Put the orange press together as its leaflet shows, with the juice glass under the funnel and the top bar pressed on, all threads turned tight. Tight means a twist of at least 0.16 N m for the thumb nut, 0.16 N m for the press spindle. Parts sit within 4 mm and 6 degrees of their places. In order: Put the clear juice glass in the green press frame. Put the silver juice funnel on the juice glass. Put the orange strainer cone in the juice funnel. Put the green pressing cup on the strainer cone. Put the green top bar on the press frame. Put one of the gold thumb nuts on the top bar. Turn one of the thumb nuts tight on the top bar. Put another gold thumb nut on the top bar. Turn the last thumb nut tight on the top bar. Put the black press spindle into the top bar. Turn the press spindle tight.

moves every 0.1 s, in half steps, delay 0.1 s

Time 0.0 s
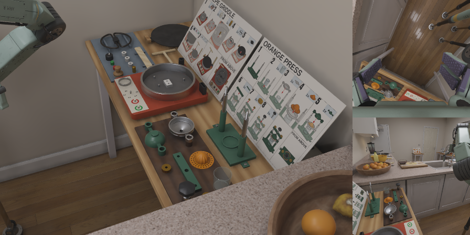C541 R387651437501600491420507560120e404640516

hold
R500494500
R500480500e500482500
R500464500e500464500
R500456500e500456500
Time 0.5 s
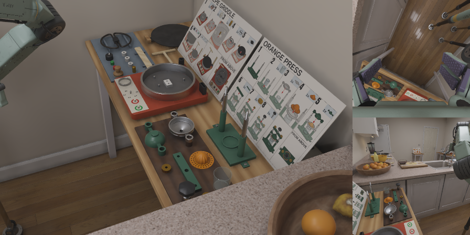C541 R387648437501600490420507560120e404638516

R500456500e500456500
R500466500e502462502
R500482500
hold
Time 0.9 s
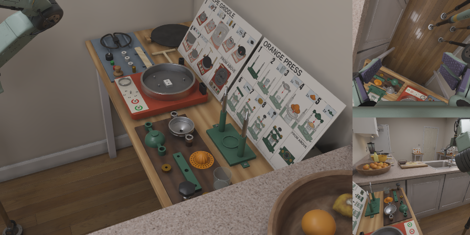C541 R387639437501600491420507560120e404629516

hold
hold
hold
hold
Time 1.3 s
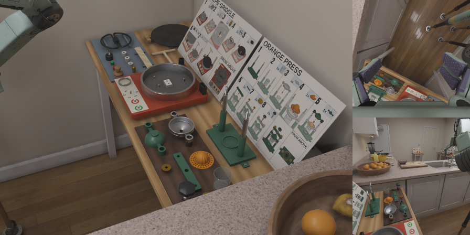C541 R387639437501600491420507560120e405628516

B505499500
B516498500
B529496500
B541494500
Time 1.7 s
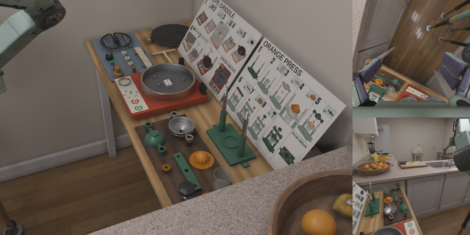C541 R391639437502600491420507560120e407628516

B551492501
B557491501
B562490501
B562490500
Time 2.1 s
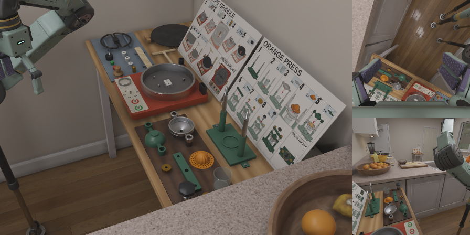C541 R415639437501600491420507560120e428628516

B559491500
B554492500
B547493501
B538494501
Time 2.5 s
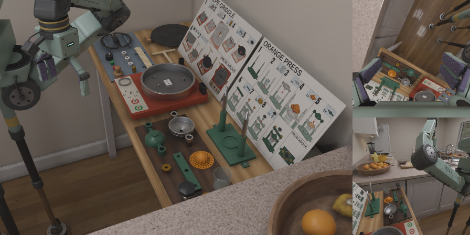C541 R440639436501600491420507560120e454628515

B526496500
B514498500
hold
hold
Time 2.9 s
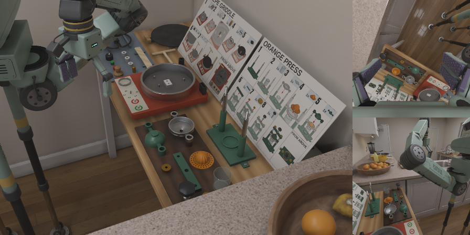C541 R451639435501600491420506560120e467628514

hold
hold
hold
hold
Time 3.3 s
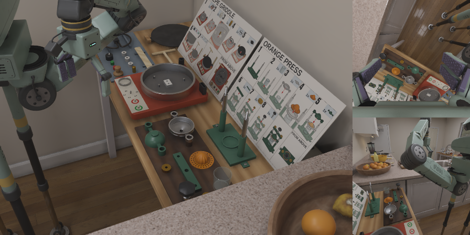C541 R450639435501600491420507560120e466628515

R502502500500500500460
R512508501498494500460
R526518503494488500460
R548534505490480501460
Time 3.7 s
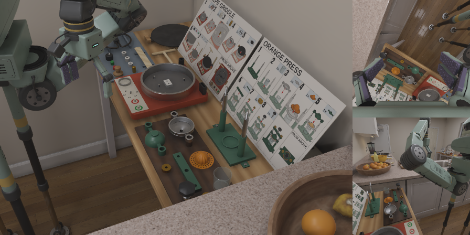C541 R452641436502599490418507557110e467629515

R566546506488472501500
R578554506486468503500
R581556507484466503500
R585558507484464501500
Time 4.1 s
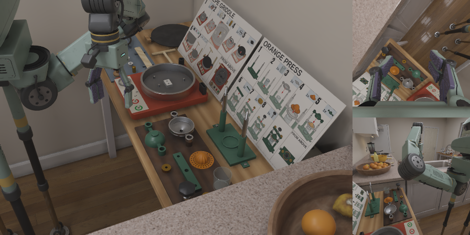C541 R466651437503598481408510538074e468637524

R583556507484464501500
R583556507484464501500
R585556507484464501500
R585558507484464501500
